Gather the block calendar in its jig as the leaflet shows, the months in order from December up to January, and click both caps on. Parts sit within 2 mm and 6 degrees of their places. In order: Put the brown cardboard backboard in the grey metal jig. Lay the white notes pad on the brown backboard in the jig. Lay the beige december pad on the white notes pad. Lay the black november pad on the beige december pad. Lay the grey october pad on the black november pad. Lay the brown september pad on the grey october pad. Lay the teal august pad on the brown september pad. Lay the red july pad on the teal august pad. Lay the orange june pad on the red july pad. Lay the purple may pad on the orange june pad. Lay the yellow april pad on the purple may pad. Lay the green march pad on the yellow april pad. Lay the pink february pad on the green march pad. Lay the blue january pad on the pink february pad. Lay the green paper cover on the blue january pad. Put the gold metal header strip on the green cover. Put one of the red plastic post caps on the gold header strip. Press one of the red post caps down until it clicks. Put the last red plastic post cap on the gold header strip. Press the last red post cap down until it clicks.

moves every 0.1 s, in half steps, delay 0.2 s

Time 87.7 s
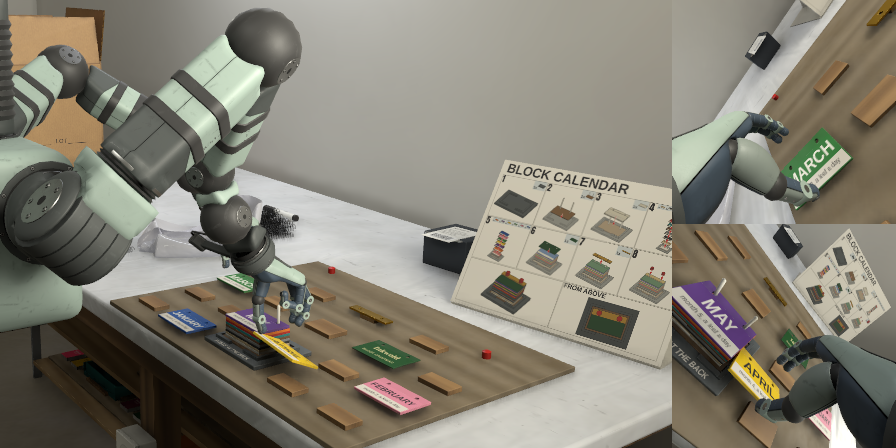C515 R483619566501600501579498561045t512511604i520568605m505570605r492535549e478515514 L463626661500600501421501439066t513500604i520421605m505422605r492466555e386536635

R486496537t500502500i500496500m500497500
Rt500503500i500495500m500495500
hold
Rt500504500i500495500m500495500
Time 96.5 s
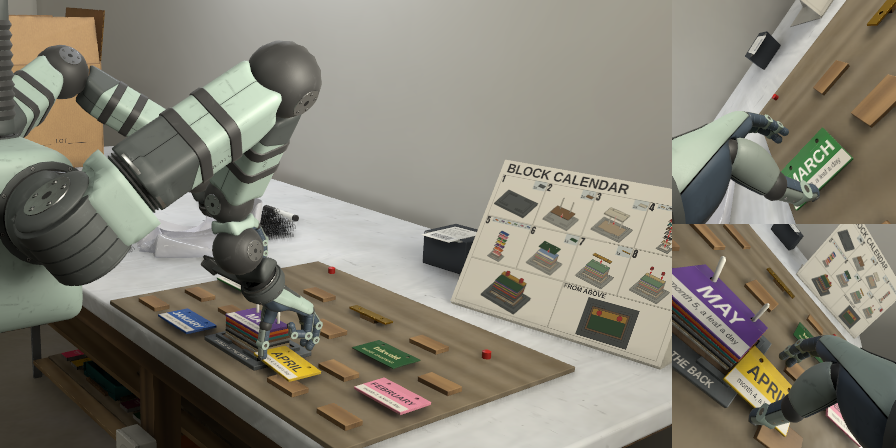C515 R487632566496600507582499558066t512500605i520578605m506579605r492534555e486526517 L463626661500600501421501439066t513500604i520421605m505422605r492466555e386536635

Ri500495500m500495500
Rt500502500i500495500m500495500
Rt500502500i500495500m500495500
Rt500498500i500495500m500495500
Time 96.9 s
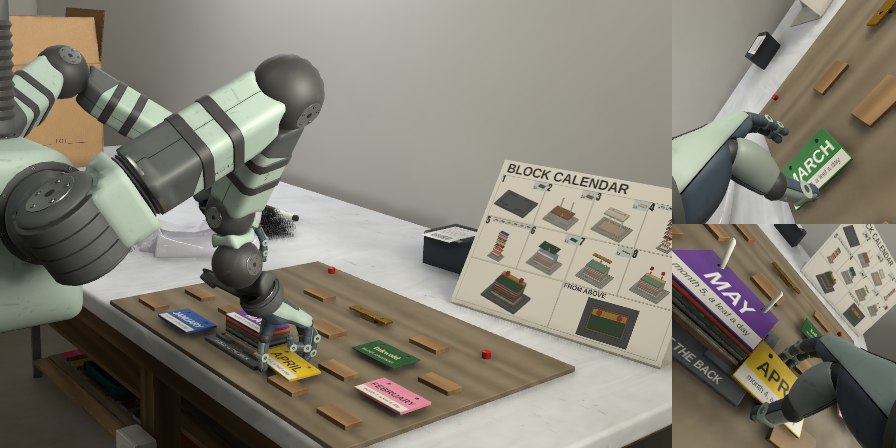C515 R486636566496600507582499558058t513503605i520573605m506574605r492534555e487529519 L463626661500600501421501439066t513500604i520421605m505422605r492466555e386536635

Rt500501500i500499500m500499500
Rt500507500i499498500m500499499r500500499
Ri499499500r500500497
Rm500498499
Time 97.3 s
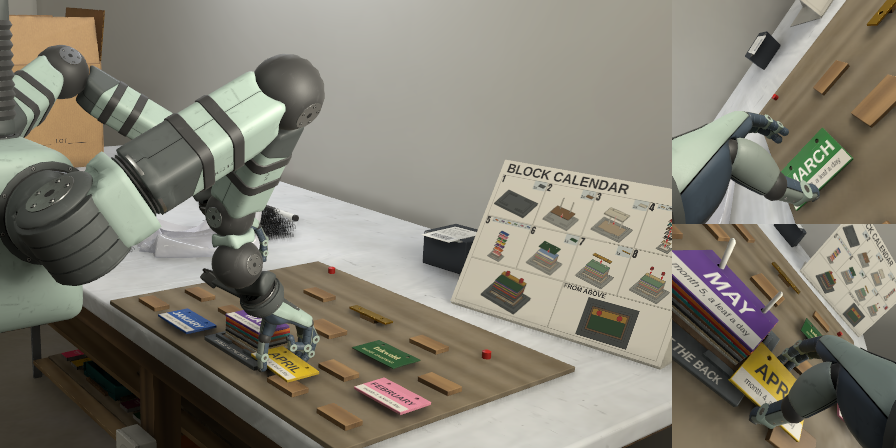C515 R486636566496600507582499558056t512501605i520569605m506570606r492534555e487529519 L463626661500600501421501439066t513500604i520421605m505422605r492466555e386536635

Ri500496500m500496500
Rr500500498
R500496497r500500498
R501486496
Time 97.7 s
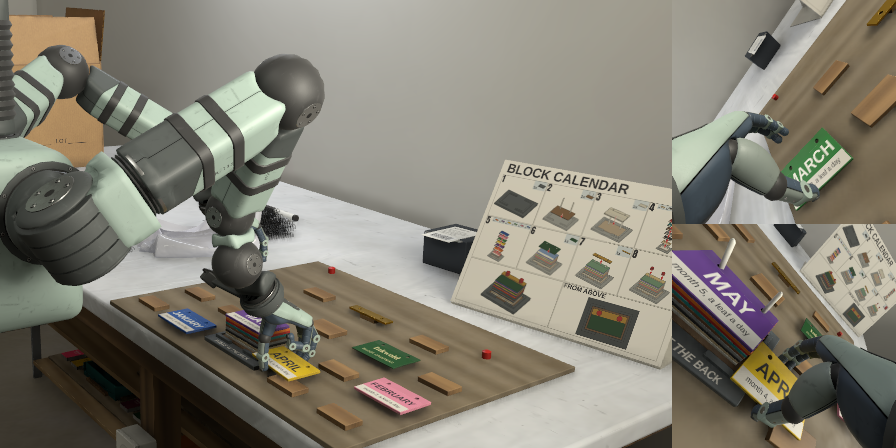C515 R486636566496600507582499558055t512503605i520570605m506571605r492534552e487529519 L463626661500600501421501439066t513500604i520421605m505422605r492466555e386536635

R502470494
R501450496497498498500i500497500m500498500r500501498
R498434499494494495500e481454472
R491424508492494494500
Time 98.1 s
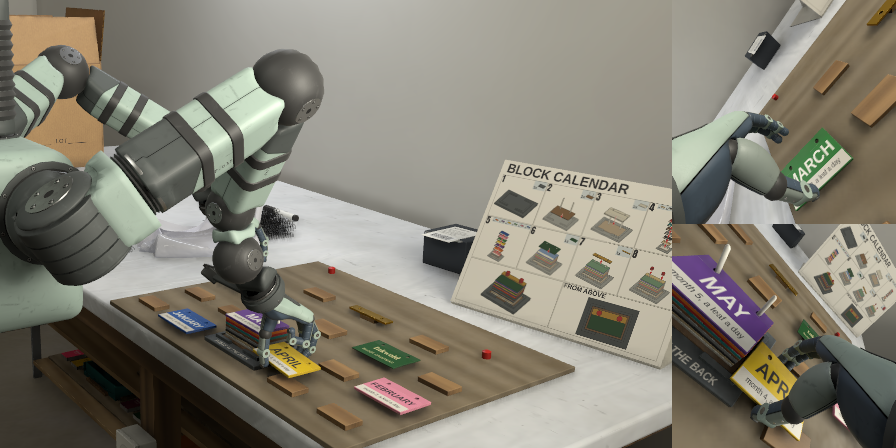C515 R487633566496600507582499558055t512503605i520570605m506570605r492534550e486527517 L463626661500600501421501439066t513500604i520421605m505422605r492466555e386536635

R484426523492494494500
R473450547
R463476567
R464494566
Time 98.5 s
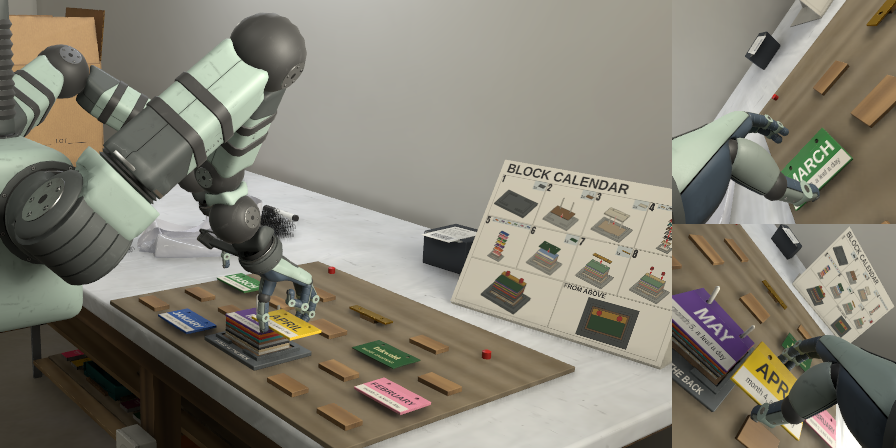C515 R486619568500600503579498561055t512503605i520570605m506570606r492535549e480516513 L463626661500600501421501439066t513500604i520421605m505422605r492466555e386536635

R471498551
R483500525
R493498505
hold
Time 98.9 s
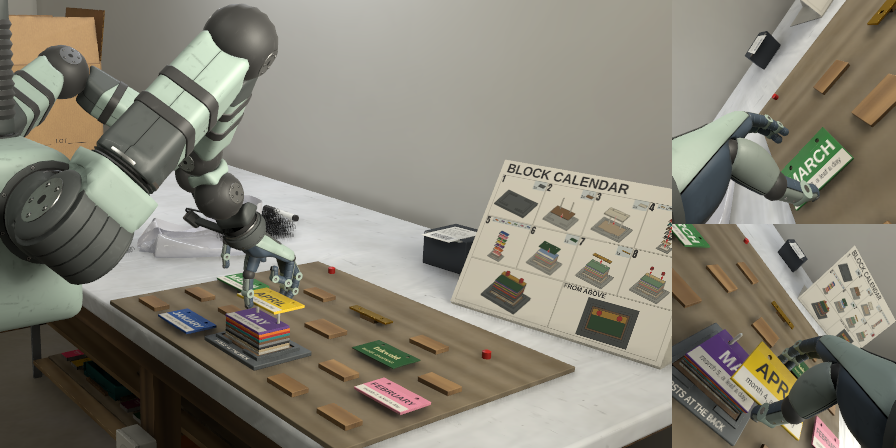C515 R479616580500600501579499561055t512503605i520570605m506570606r492535549e472516523 L463626661500600501421501439066t513500604i520421605m505422605r492466555e386536635

hold
R491502518501504496500 L501524498
R482504536499506494500 L503548500502500501500
R479508537 L500552500
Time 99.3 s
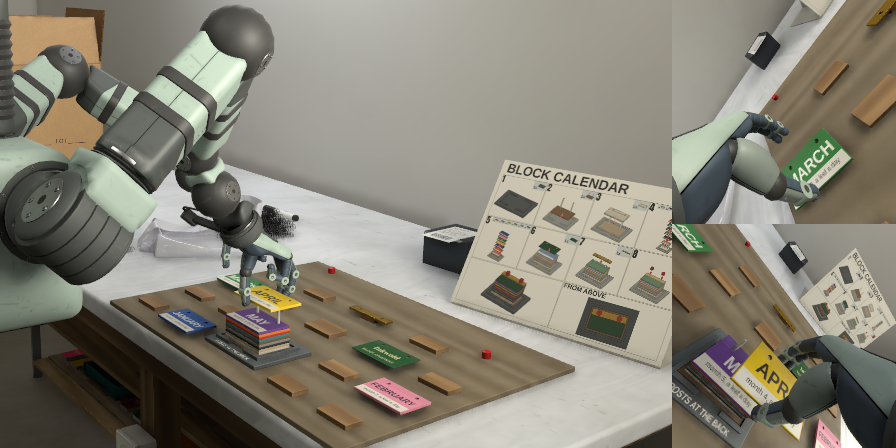C515 R478616582500600502579499561055t512503605i520570605m506570606r492535549e471516524 L463626661500600501421501439066t513500604i520421605m505422605r492466555e386536635

R483508525 L500540500t500498500i500503500m500502500
R490508510t501507500m499497499 L501524496t500494500i500506500m500505500
R496508499 L499512494
R498510496 Lt500495500i500506500m500505500
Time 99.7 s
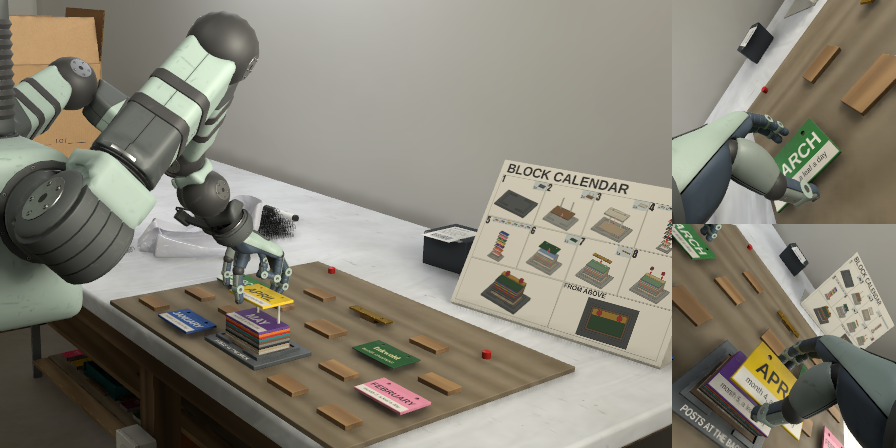C515 R475617589503600501581497559055t512503605i520570605m506570606r492535549e466518532 L463635661500600501421501439066t513500604i520421605m505422605r492466555e389542636

R498514499 Lt500495500i500506500m500505500
R498520499 Lt499500500i500501500m500505500
R500524497 Lt500496500i500501500m500501500
R501526496 Lt500491500i500503500m500501500r500500498
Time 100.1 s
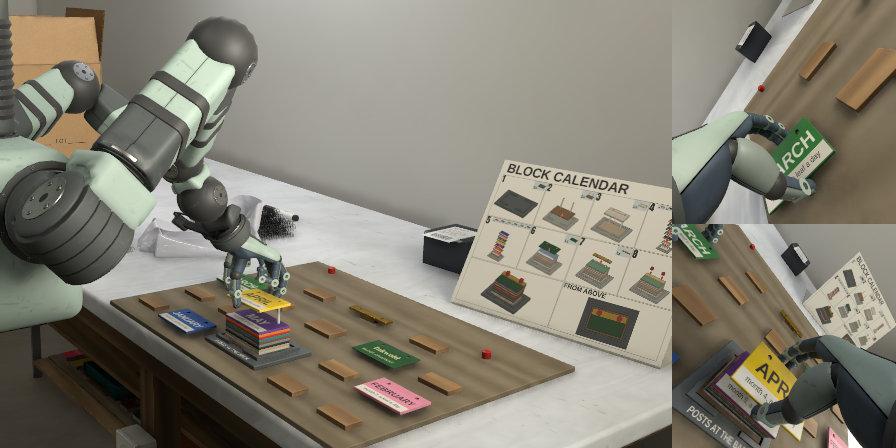C515 R474619589503600501580497559055t513503604i520570605m505570605r492535549e465520534 L463638661500600502421501439056t513495604i520427605m505427605r492466555e390543636

R500526497t500505501i500498500m500498500
R498520499t500502500i500499500m500499500 Li500504500m500503499r500500498
R497510498t500499500i500501500m500501500 Lr500500498
R497504498 Lr500500498
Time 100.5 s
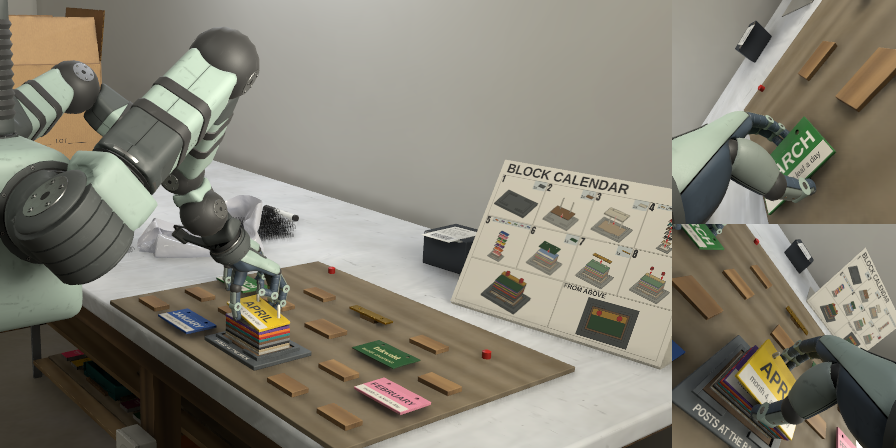C515 R474625589503600501580497559054t513503605i520569606m505570605r492535549e466523537 L463638661500600502421501439055t513495604i520428605m505427605r492466554e390543636

Rt500499500i500501500m500502500 Li499504500m500503500r500500498
R500500497t500499500i500501500m500502500
Rt500497500i500503500m500503500 Lt501492500r500500498
Rt500496500i500508500m500507500r500499502
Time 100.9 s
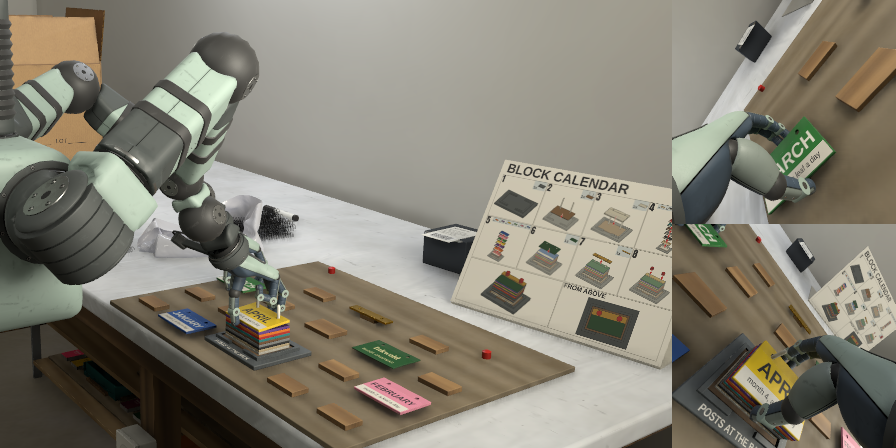C515 R473627590503600501580497559057t513502604i520571605m505571605r492535549e466525538 L463638661500600502421501439055t513495604i520428605m505427605r492466552e390543636

Rr500499504
R500490497t500499500r500499505 L501492496
R500466497t500502500r500500504 L501472493r500499499
R506444489r500500503e506468467 L502452478
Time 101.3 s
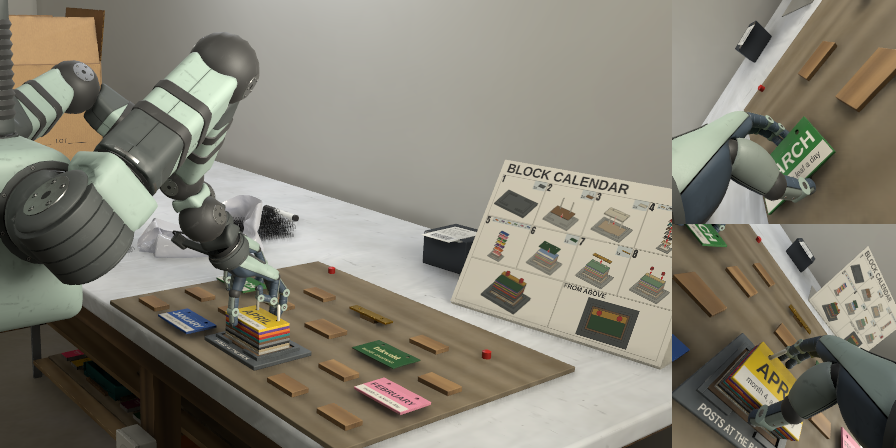C515 R473627590503600501580497559067t513498604i520577606m505577605r492534550e466524538 L463638661500600502421501439055t513495604i520428605m505427605r492466550e390543636

R527440468e525464446 L503446447
R552454447e543470429 L510452416
R571478431 L513462399
R578500426 L513470396499502502500
